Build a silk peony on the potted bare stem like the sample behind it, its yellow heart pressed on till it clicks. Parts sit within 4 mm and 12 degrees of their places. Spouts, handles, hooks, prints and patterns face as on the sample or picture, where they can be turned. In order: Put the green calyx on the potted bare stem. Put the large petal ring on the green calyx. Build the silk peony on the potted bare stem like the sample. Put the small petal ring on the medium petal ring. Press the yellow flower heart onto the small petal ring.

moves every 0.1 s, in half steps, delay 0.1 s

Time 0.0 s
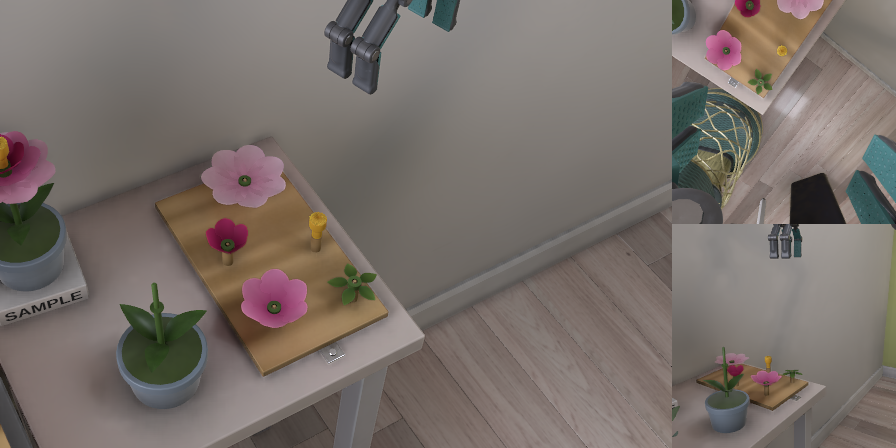C551 R522652429500600500564500577112e639620442

hold
R500506497
R500518494500500500489
R498540490
R496564486500500500482
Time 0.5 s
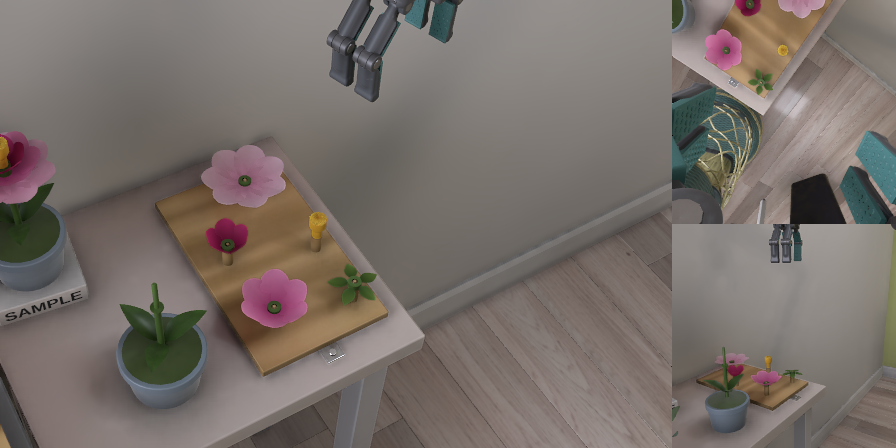C551 R522655428500600500564500577102e640621442

R496582480e500524516
R495594478500502500477e497530519
R494602476e494528519
R494604476500502500476e493526518
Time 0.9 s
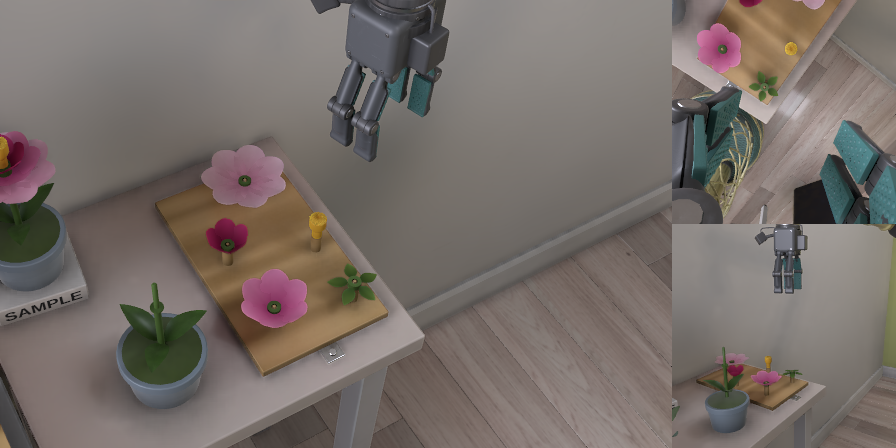C551 R521674424500600500564500576070e639625445

R495602475e490524518
R497602476499502502480e488524516
R495604478e486524517
R495602478500500500488e480524517
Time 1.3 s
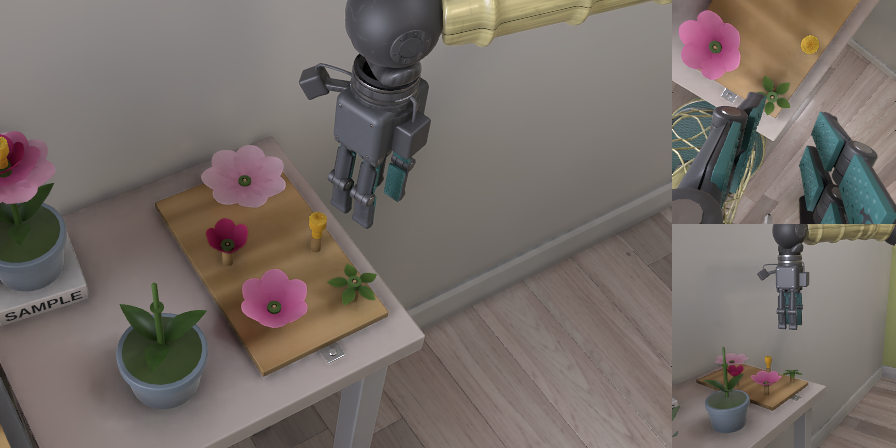C551 R520693419500600500565500576040e637630449

R497596482500500500500e478524516
R498588487e481524516
R499568492e485520514
R500544497
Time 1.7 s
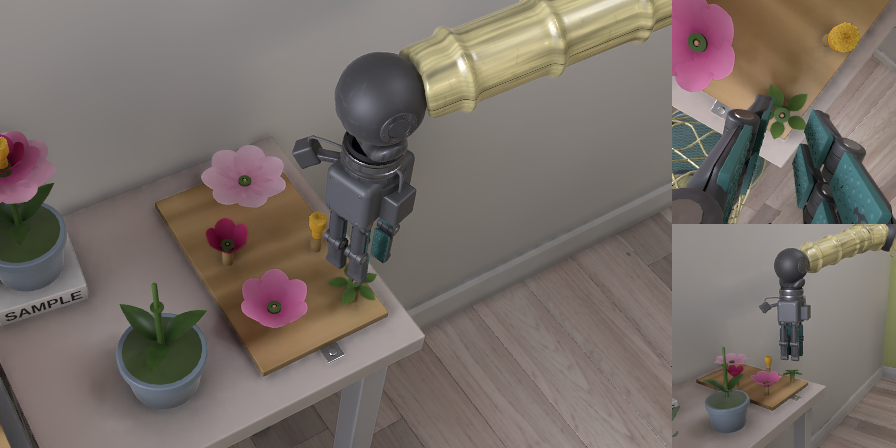C551 R520717416500600500565500576029e632635452

R500522497
hold
R500500500
hold
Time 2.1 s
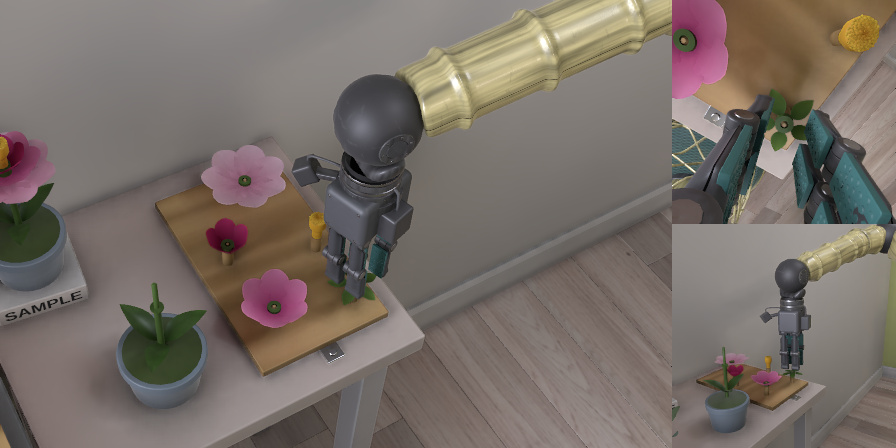C551 R520721415500600500565500576029e631637454

R500500500500500500497
R498502499
R497506500
R499510502
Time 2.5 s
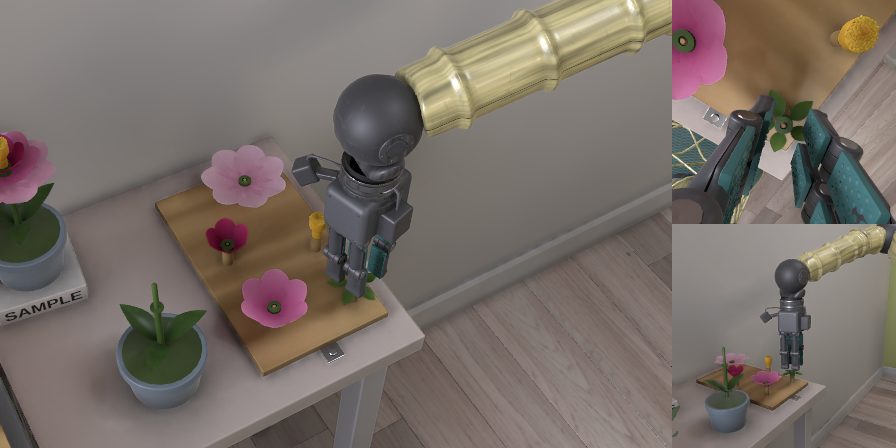C551 R519721415500600500565500576026e631637454

R500512500
R500512500
R498510499
R498510499
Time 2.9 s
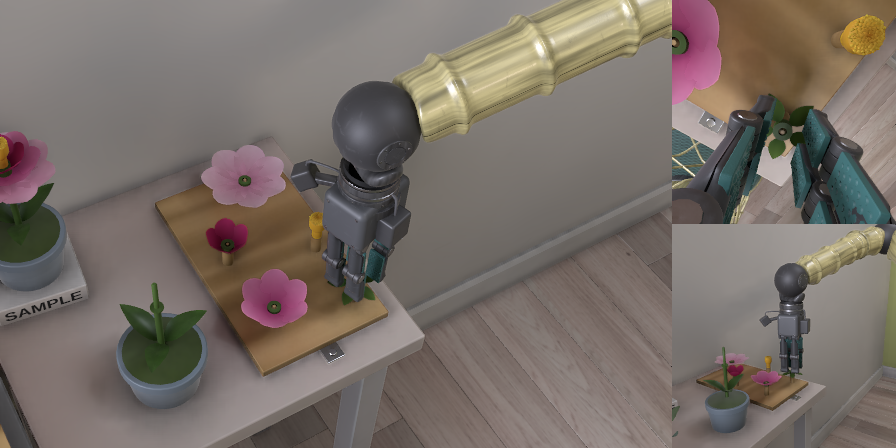C551 R519724416500600500565500576026e630638454

R500510500
R500512500
R500510500
R500498500
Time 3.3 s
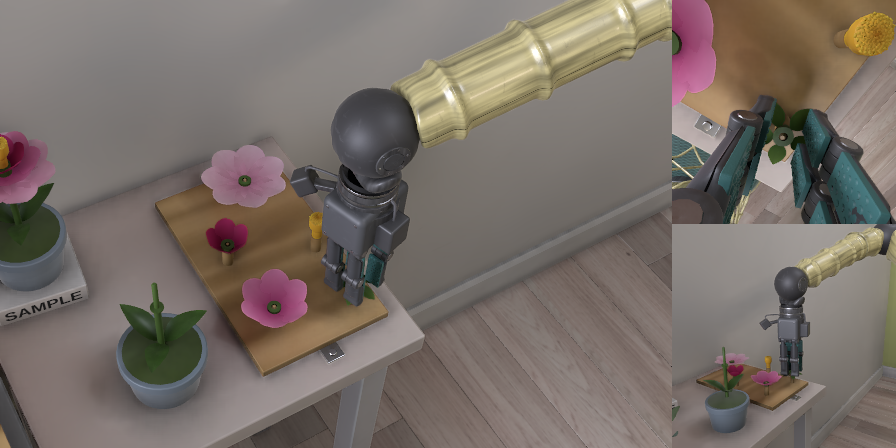C551 R519726416500600500565500576026e629638454

hold
R498498499
hold
hold
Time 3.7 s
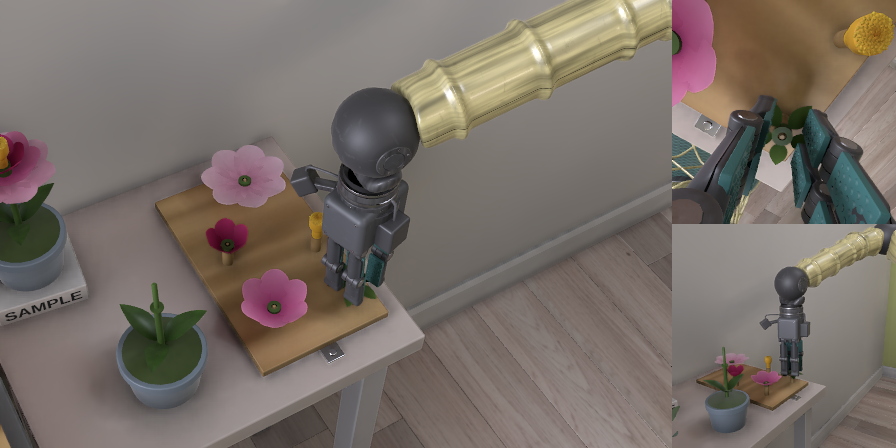C551 R519726416500600500565500576026e630638454

hold
R500500500500500500490
R500500500500500500490
R498500499500500500497
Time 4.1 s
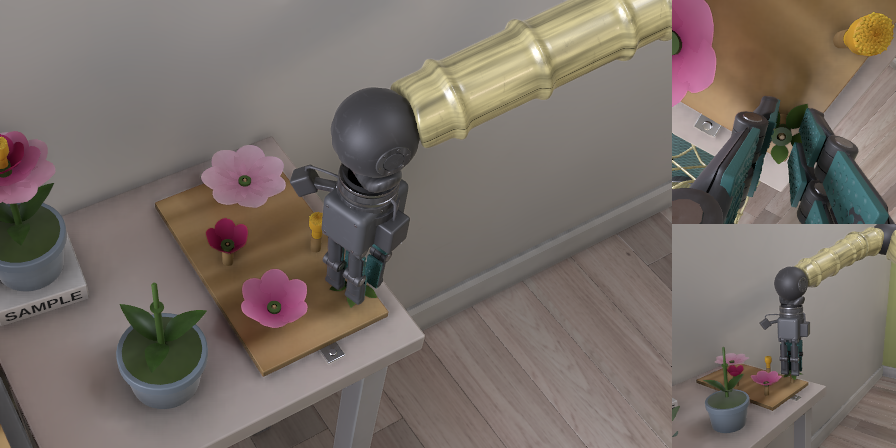C551 R519726416500600500565500576020e630638454

hold
hold
hold
hold
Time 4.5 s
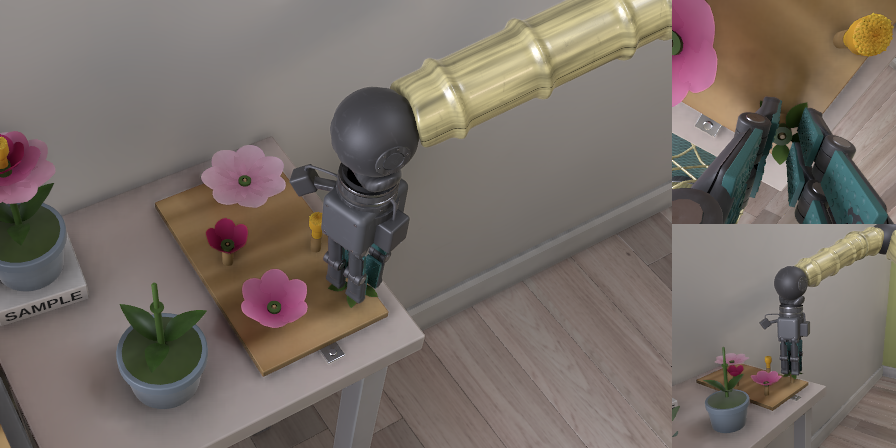C551 R519725416500600500565500576018e629638454

hold
hold
hold
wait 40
R500502500500500500491
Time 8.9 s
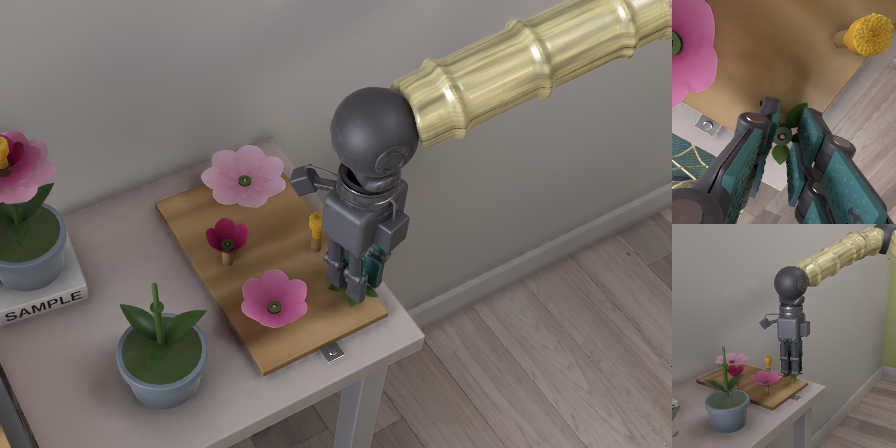C551 R519725416500600500565500576018e629638454

hold
hold
hold
hold
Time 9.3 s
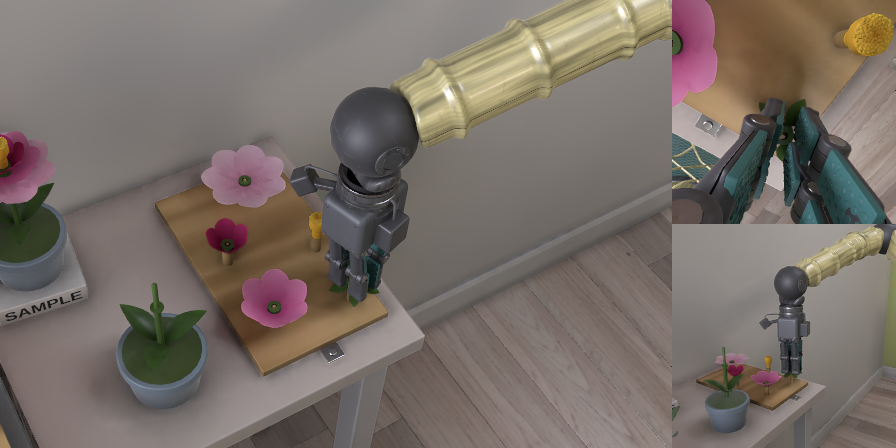C551 R519725416500600500565500576012e629638454

hold
R498492499
R498476499
R497450497
R490432494e503474487
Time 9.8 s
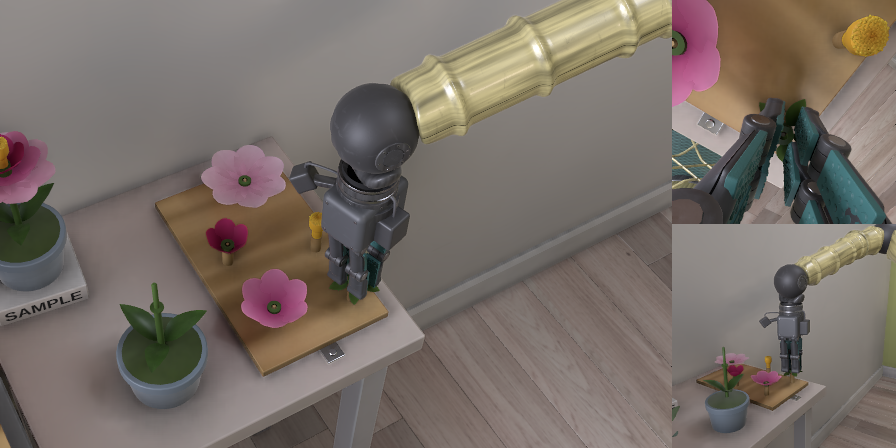C551 R519723416500600500565500576012e630637454

R469424481e476464485
R447430470e446452483
R428436461e426444479
R420442458e417446476
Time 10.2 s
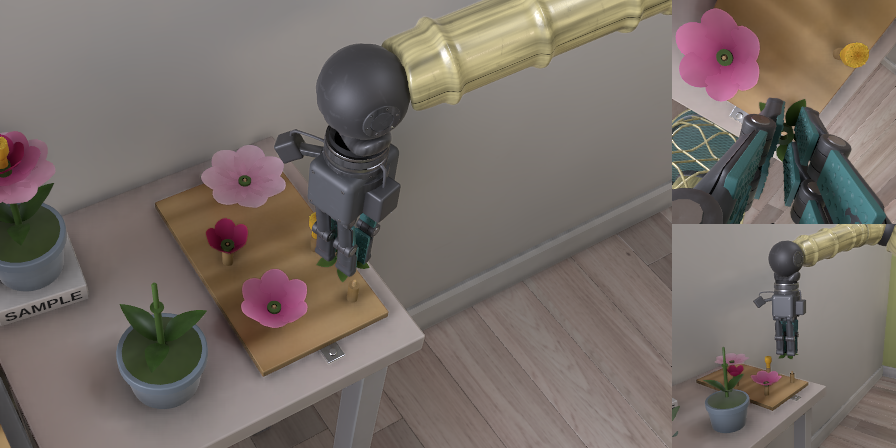C551 R513708412500600500565500576012e625629450

R422446456e419452475
R422446456e421456472
R422446456e423460470
R419448459e424464469
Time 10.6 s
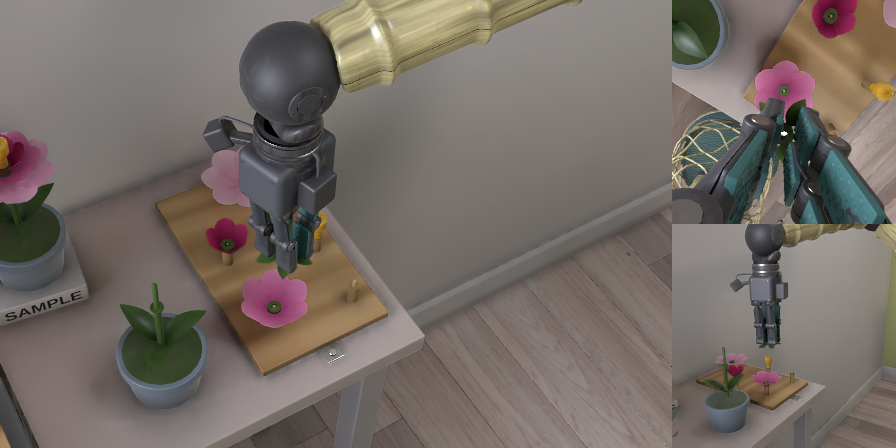C551 R496696403501600500565499576012e607618445

R412452467e418470469
R409462477e417478471
R413476491e423488476
R422490502e435498481
